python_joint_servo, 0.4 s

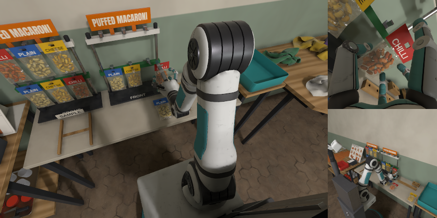R joints 9 21 142 -8 -74 92, 624 -50 144, 100 -1 0, -1 -100 1, 82, tips 0 -49 147, 97 -32 141, 29 40 146, -29 40 147, -102 -33 139. Torso joints 461. Base. Camera 12 162 680, 57 -20 -79, -33 -94 0
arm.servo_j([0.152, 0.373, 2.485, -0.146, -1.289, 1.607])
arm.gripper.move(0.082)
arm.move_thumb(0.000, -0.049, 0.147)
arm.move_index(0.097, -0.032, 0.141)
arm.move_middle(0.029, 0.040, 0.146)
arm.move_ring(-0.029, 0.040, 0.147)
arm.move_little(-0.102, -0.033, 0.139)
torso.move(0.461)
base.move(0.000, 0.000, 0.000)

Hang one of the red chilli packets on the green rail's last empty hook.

arm.servo_j([0.131, 0.374, 2.483, -0.125, -1.286, 1.601])
arm.gripper.move(0.067)
arm.move_thumb(0.000, -0.045, 0.146)
arm.move_index(0.097, -0.031, 0.141)
arm.move_middle(0.027, 0.038, 0.146)
arm.move_ring(-0.026, 0.036, 0.146)
arm.move_little(-0.105, -0.034, 0.136)
